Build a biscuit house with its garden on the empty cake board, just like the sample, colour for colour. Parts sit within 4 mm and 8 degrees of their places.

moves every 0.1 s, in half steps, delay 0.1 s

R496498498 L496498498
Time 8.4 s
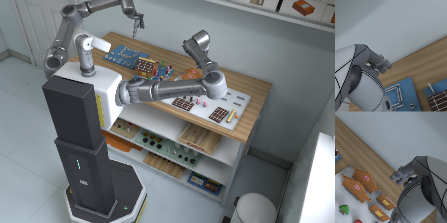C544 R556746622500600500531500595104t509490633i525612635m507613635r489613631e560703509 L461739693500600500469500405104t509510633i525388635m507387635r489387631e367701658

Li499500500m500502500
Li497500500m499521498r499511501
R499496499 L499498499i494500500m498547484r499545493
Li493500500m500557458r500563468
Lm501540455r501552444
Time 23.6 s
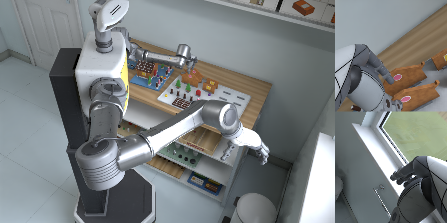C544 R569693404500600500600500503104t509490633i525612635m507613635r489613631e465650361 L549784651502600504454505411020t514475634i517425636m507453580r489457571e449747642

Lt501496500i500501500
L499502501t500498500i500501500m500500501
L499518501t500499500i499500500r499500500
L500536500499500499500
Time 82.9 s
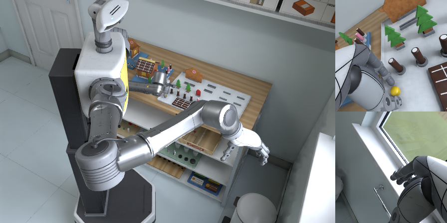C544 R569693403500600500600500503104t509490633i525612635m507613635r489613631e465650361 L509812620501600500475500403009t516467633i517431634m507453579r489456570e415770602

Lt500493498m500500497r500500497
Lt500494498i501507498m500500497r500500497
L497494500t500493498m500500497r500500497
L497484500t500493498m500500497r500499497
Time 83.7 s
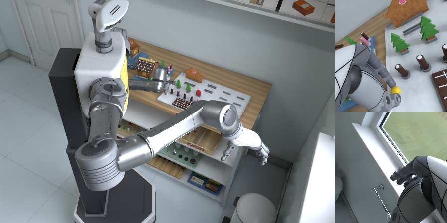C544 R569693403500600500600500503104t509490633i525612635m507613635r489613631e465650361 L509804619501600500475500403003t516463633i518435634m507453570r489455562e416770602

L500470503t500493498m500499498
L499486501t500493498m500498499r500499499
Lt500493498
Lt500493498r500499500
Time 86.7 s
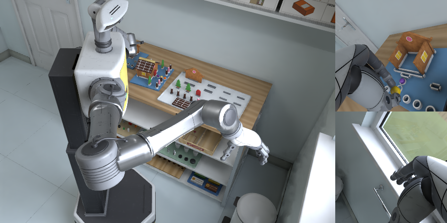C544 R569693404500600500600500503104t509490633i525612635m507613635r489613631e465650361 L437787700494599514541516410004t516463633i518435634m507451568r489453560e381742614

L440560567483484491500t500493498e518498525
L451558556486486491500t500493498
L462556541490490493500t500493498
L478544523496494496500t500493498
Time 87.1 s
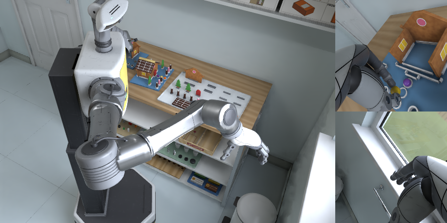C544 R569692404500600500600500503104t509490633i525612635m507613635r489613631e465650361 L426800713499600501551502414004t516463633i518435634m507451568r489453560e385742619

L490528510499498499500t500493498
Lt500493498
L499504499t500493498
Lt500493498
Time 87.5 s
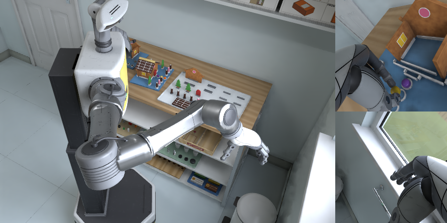C544 R569693404500600500600500503104t509490633i525612635m507613635r489613631e465650361 L424805715500600500552500415004t516463633i518435634m507451568r489453560e387743620

Lt500493498
L499502499t500493498
L499512499t500493498
L499522499t500493498
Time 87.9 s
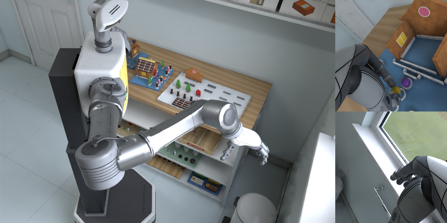C544 R569693404500600500600500503104t509490633i525612635m507613635r489613631e465650361 L424806715500600500552500415004t516463633i518435634m507451568r489453560e387744620

L499520499t500493498
L497514500t500493498
L497508500t500493498
Lt500493498
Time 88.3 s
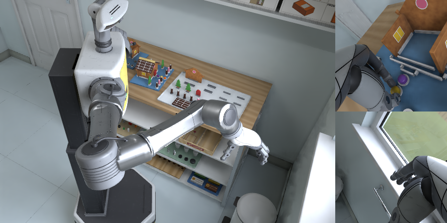C544 R569693404500600500600500503104t509490633i525612635m507613635r489613631e465650361 L424810715500600500552500415004t516463633i518435634m507451568r489453560e389745620

Lt500493498
Lt500493498
Lt500495499i500505499
L500500500t500498500i500502500
Lt500501500i500499500
hold
Lt500501500i500499500
Lt500501500i500499500
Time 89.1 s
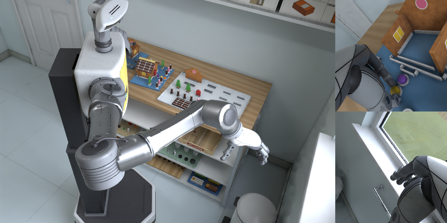C544 R569693404500600500600500503104t509490633i525612635m507613635r489613631e465650361 L424810715500600500552500415006t516464633i517433634m507451568r489453560e389745619

Lt499503500i500497500
L497498500i500496500
hold
Lt500503500m500501503r500501503
Lt499504501i499498501m500501506r500502506
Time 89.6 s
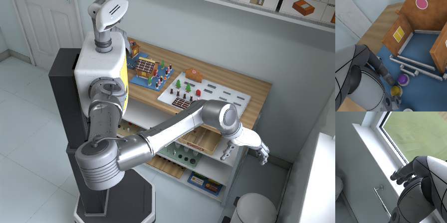C544 R569693404500600500600500503104t509490633i525612635m507613635r489613631e465650361 L424810715500600500552500415011t516468633i517429634m507451568r489453560e389745619

Lt499504501i499498501m500500506r500503507
Lt499503501i499498501m499500506r500502506
L500498500i500498500m500500502r500501504
L500488500t500501500i500498500m500500502
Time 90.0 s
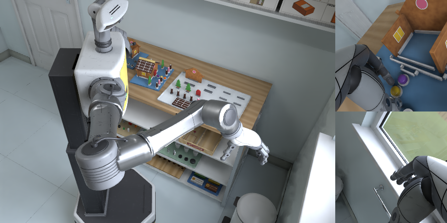C544 R569693404500600500600500503104t509490633i525612635m507613635r489613631e465650361 L424809715500600500552500415016t515472634i517427635m507452576r489457569e389745619

L500476500m500500502
L497462500r500500501e486482508
L497452500t500501500m500500502e483478508
L497454500m500500502r500500501e486480508
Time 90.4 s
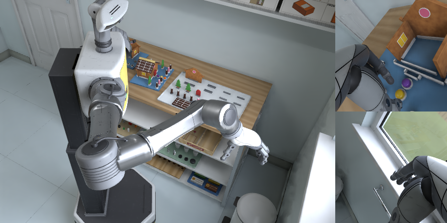C544 R569693404500600500600500503104t509490633i525612635m507613635r489613631e465650361 L424803715500600500552500415018t515473634i517425635m507452578r489457570e387743620

L497466500
L499482499m500501501
Lm500501501
hold
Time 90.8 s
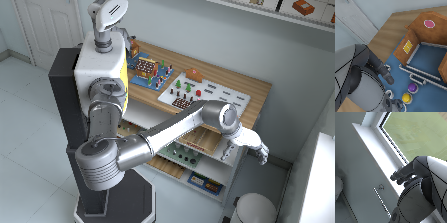C544 R569693404500600500600500503104t509490633i525612635m507613635r489613631e465650361 L424797715500600500552500415018t515473634i517425635m507453579r489457571e385740621

hold
L519482485500506500500
L542466469501512499500
L559452455501518499500
L570444446500522497500e487488498
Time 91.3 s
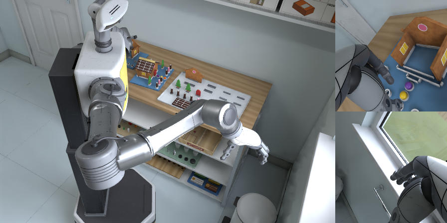C544 R569692404500600500600500503104t509490633i525612635m507613635r489613631e465650361 L428794712500600501548500412018t515473634i517425635m507453580r489457571e384740620

L574442444500522497500e490484504
L575444443500522497500
L577444442497524497500
L578450443497524497500
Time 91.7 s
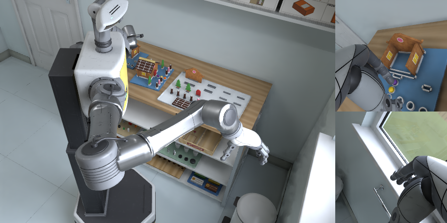C544 R569693404500600500600500503104t509490633i525612635m507613635r489613631e465650361 L444782700502600502533501406018t515473634i517425635m507453580r489457571e382738620

L583464442499524496500e515498519
L586480436499526496500e521504519
L587490435499526499500e528512518
L590496435499524496500e536516518
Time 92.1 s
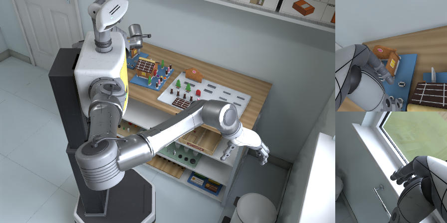C544 R569693404500600500600500503104t509490633i525612635m507613635r489613631e465650361 L462774687504600501516501401018t515473634i517425635m507453580r489457571e385738624

L590500435499524496500
L588500436497524497500
L588500434497522497500
L587502435499522496500e556522522
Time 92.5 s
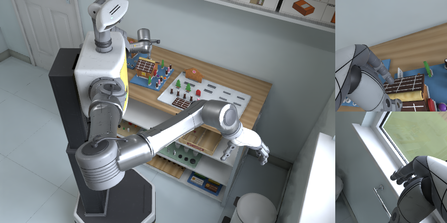C544 R569693404500600500600500503104t509490633i525612635m507613635r489613631e465650361 L482773673506600501498501400018t515473634i517425635m507453580r489457571e394742628

L587506435499520496500e560522520
L588510436499518496500e567526516
L587516438497518497500
L586520436497518497500
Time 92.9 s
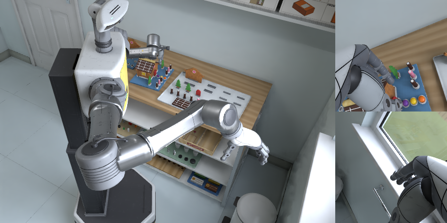C544 R569693404500600500600500503104t509490633i525612635m507613635r489613631e465650361 L502775659508600500483501401018t515473634i517425635m507453580r489457571e408747632

L586520436497516494500
L587518438497516494500e578528498
L587518438497514497500e582524497
L586520436497514497500e584526490
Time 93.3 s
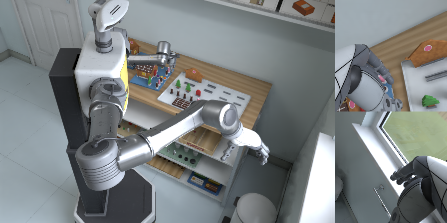C544 R569693404500600500600500503104t509490633i525612635m507613635r489613631e465650361 L522779645510599498471501404018t515473634i517425635m507453580r489457571e424754632

L584518438499512496500e583526483
L584518438499510496500e581524479
L584518438497510497500e583522474
L586520436497510497500e582520470
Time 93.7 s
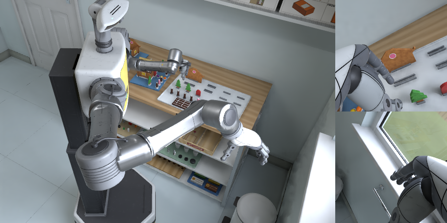C544 R569693404500600500600500503104t509490633i525612635m507613635r489613631e465650361 L541783631511599496463501407018t515473634i517425635m507453580r489457571e443759629

L587518438497508494500e582516467
L585518439497508494500
L584518438
L584518438499506496500
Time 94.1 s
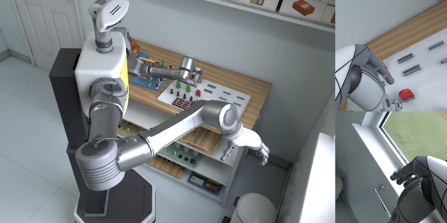C544 R569693403500600500600500503104t509490633i525612635m507613635r489613631e465650361 L560788617513599494457500410018t515473634i517425635m507453580r489457571e461763622

L587518438499506496500
L585518439497504497500e579496456
L585518439497502497500e579492456
L585518439497502494500e577490450
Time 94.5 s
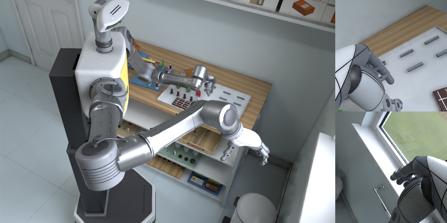C544 R569693403500600500600500503104t509490633i525612635m507613635r489613631e464650361 L580792603514599493454500411018t515473634i517425635m507453580r489457571e479764612

L584518438497502494500e574488444
L584518438499502496500e574482442
L585518439499502496500e576476440
L584520440499502496500
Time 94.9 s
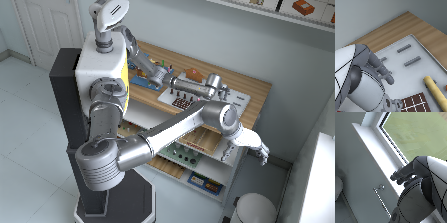C544 R569693403500600500600500503104t509490633i525612635m507613635r489613631e464650361 L599797589516598491452500412018t515473634i517425635m507453580r489457571e496761600

L572524449497502494500
L558528459
L535526476
L515520489
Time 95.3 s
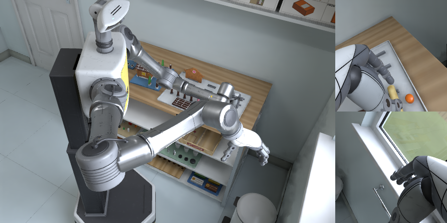C544 R569693403500600500600500503104t509490633i525612635m507613635r489613631e464650361 L616802577517598491451500413018t515473634i517425635m507453580r489457571e509755588

L501512499
hold
hold
hold
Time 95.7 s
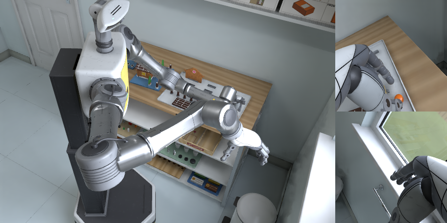C544 R569693403500600500600500503104t509490633i525612635m507613635r489613631e464650361 L618805575518598490451500413018t515473634i517425635m507453580r489457571e511754585

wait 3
L497498503
hold
hold
L496516501
L496532501
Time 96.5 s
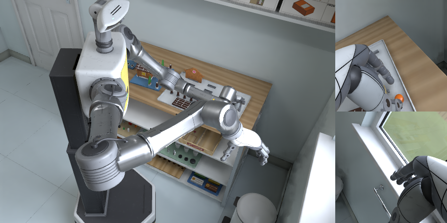C544 R569693403500600500600500503104t509490633i525612635m507613635r489613631e464650361 L618805575518598490451500413018t515473634i517425635m507453580r489457571e511754585

L496532501
L496520501
L496510501497500500500
hold
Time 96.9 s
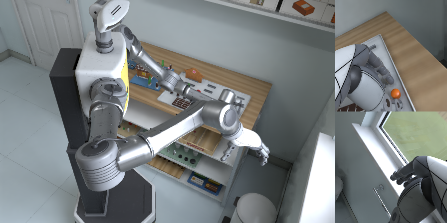C544 R569693403500600500600500503104t509490633i525612635m507613635r489613631e464650361 L618811575518598490451500413018t515473634i517425635m507453580r489457571e510755583

L497500503500500500500
hold
Lt500499500
Lt501496500i500504500
hold
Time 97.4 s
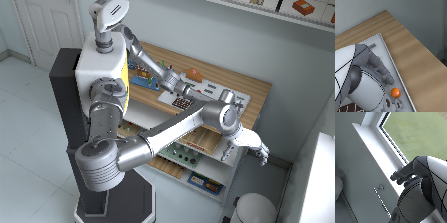C544 R569693403500600500600500503104t509490633i525612635m507613635r489613631e464650361 L617811575518598489451500413017t515473634i517425635m507453580r489457571e510755583

Lt501495500
Lt501496500i500504500
Lt501496500
Lt501496500i500504500
